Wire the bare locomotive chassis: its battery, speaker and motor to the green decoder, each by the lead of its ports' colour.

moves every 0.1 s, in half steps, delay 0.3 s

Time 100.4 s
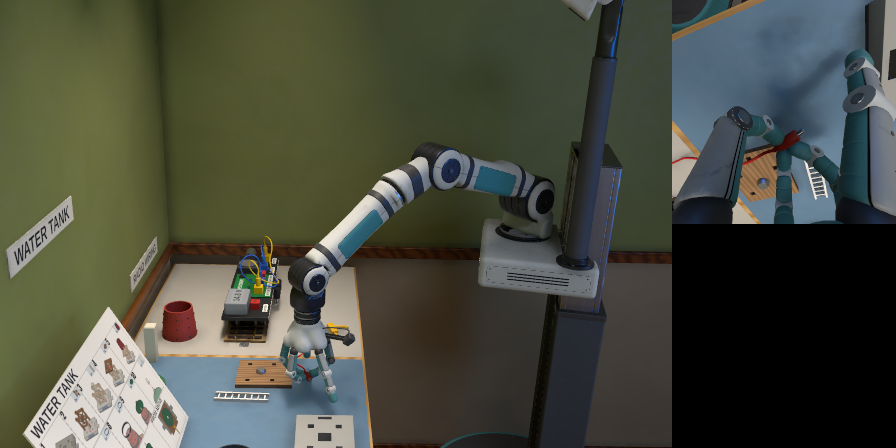C519 R489715601500600500406500467010t500487631i598468641m508511631r493510631l403469641e563601652

hold
Rt500505497i503499498m497496498l497499498
Rr501496497l493498496
Ri506498496l492497495
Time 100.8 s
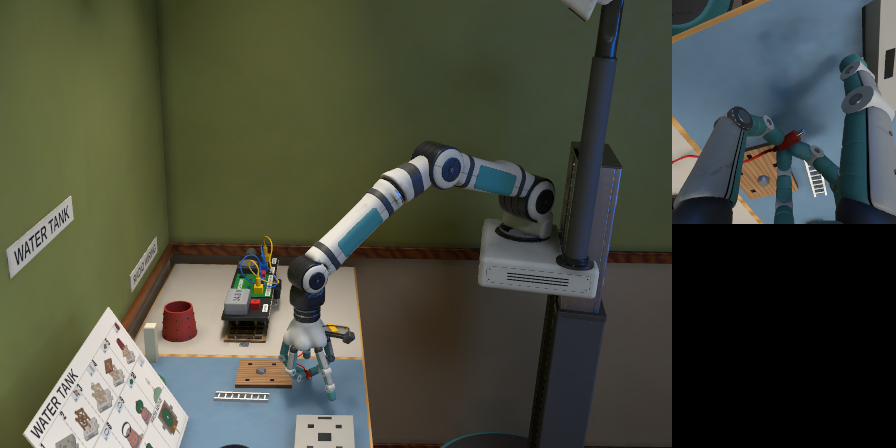C519 R489715601500600500406500467010t500487631i594470643m508511631r493510632l408470644e563601652

Ri506498496l493497495
Ri506498496m498496497l493498496
Ri506498496r502497498l493498495
Ri505498496l493498495
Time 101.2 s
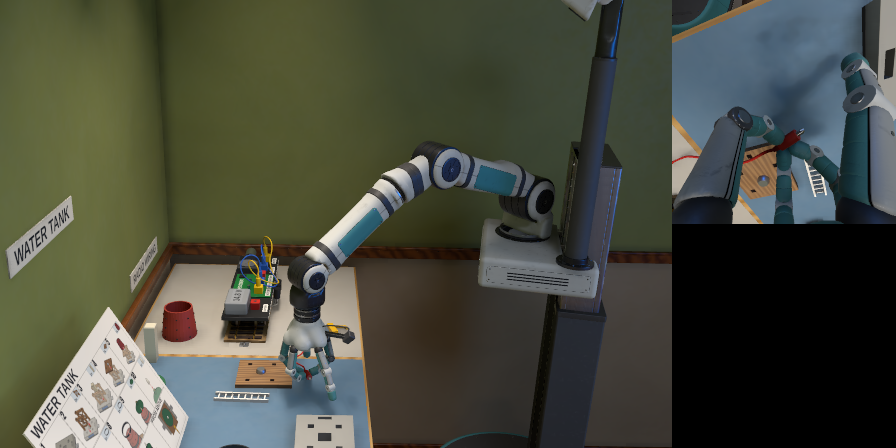C519 R489715601500600500406500467010t500487632i596469641m508511632r492510632l404469641e563601652

Ri505498496
hold
hold
R503490501503496503500i507498494l494498495
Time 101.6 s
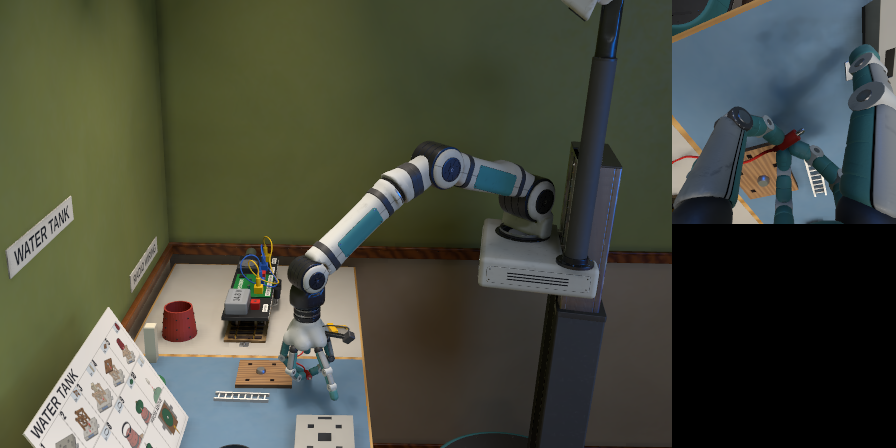C519 R489715601500600500406500467010t500487632i603467637m508511632r493510632l396466636e563601652

R503480501509492508500
R504466501516486516500
R506454504523480524500
R504442513531474530500
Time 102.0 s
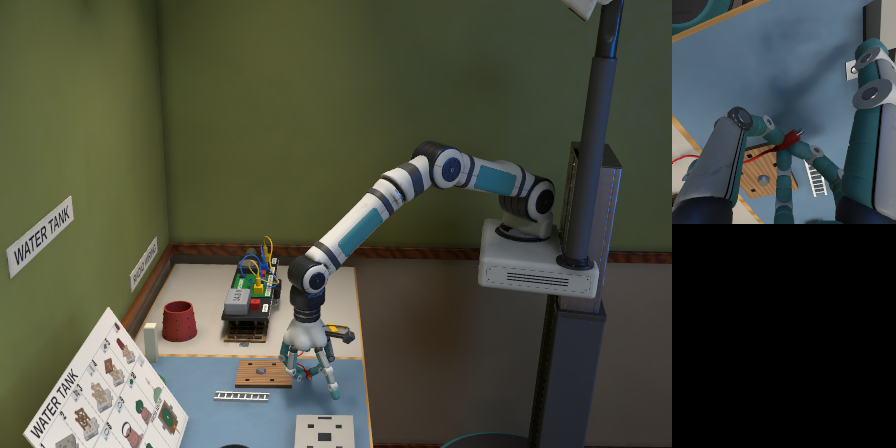C519 R489714601499600501406499466010t500487632i607465634m508511632r493510632l393465633e563601652

R504440526537468534500
R502446546542466537500
R502454563544464538500
R498462577543462534500
